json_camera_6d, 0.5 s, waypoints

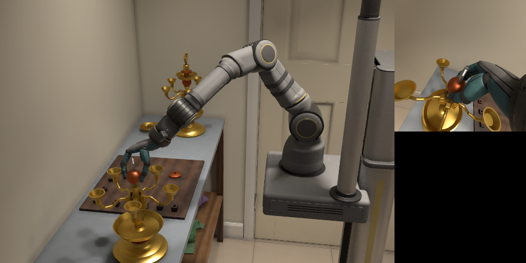R -171 121 1219, -15 99 3, -91 -15 37, 32, tips 13 16 104, 20 61 105, 5 61 104. Base. Camera 857, -2 -91 -42
{"arm": {"position": [-0.171, 0.121, 1.219], "rotation": [-0.375, -0.027, -0.927, -0.915, -0.151, 0.375], "gripper": 0.032, "thumb": [0.013, 0.016, 0.104], "index": [0.020, 0.061, 0.105], "middle": [0.005, 0.061, 0.104]}, "base": [0.000, 0.000, 0.000]}

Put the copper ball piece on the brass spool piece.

{"arm": {"position": [-0.170, 0.132, 1.224], "rotation": [-0.375, -0.037, -0.926, -0.915, -0.149, 0.376], "gripper": 0.036, "thumb": [0.013, 0.014, 0.105], "index": [0.020, 0.063, 0.106], "middle": [0.006, 0.063, 0.105]}, "base": [0.000, 0.000, 0.000]}
